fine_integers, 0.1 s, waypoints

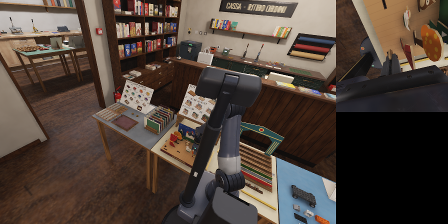R 288 229 113, 0 -1 -100, 100 -3 0, 4. Base. Camera -453 137 972, 73 36 -58, 49 -87 9
28755,22919,11267,22554,21783,-17,364,0,0,0

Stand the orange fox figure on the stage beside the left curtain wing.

30333,36429,8267,22659,21730,-121,33,-36,19,1
